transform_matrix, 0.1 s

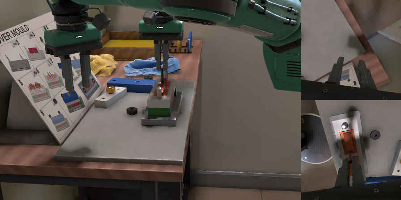R 404 187 998, 1 -1 -100, 96 28 1, 7. L 480 468 1024, 0 0 -100, 44 90 0, 30. Base. Camera -40 1187 1298, 41 -85 -34, -91 -42 -3
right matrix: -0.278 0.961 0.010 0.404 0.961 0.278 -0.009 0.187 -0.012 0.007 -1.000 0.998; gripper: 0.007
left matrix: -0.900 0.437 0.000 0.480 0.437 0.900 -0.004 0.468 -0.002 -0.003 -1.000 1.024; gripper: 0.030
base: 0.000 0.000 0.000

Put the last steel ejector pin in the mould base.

right matrix: -0.278 0.961 0.010 0.405 0.961 0.278 -0.008 0.187 -0.010 0.007 -1.000 0.986; gripper: 0.000
